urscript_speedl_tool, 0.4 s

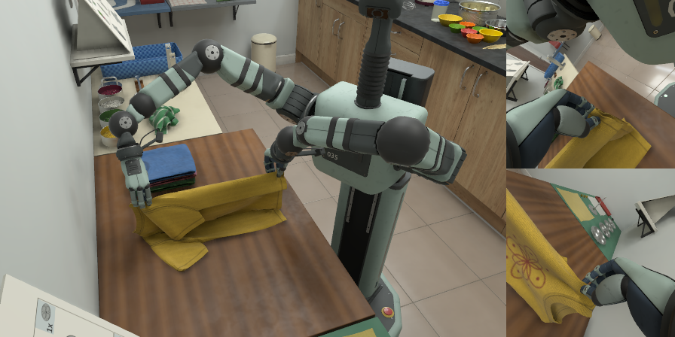R -282 679 765, 0 100 0, 35 0 -94, 0, tips 13 38 102, 19 49 105, 2 50 105, -11 44 102. L 69 687 884, 0 100 0, 32 0 -95, 0, tips 14 -39 102, 18 -50 105, 3 -48 104, -11 -45 102. Base. Camera 835, 0 60 80, 100 0 0

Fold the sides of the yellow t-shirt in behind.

speedl(in_tool([0.000, 0.038, 0.040, 0.05, 0.01, 0.00]), a=5) # right
rq_move(255) # right
set_thumb([0.000, 0.000, 0.000]) # right
set_index([0.000, 0.000, 0.000]) # right
set_middle([0.000, 0.000, 0.000]) # right
set_ring([0.000, 0.000, 0.000]) # right
speedl(in_tool([0.000, 0.039, 0.037, 0.06, 0.00, 0.00]), a=5) # left
rq_move(255) # left
set_thumb([0.000, 0.000, 0.000]) # left
set_index([0.000, 0.000, 0.000]) # left
set_middle([0.000, 0.000, 0.000]) # left
set_ring([0.000, 0.000, 0.000]) # left
set_base([0.000, 0.000, 0.000])
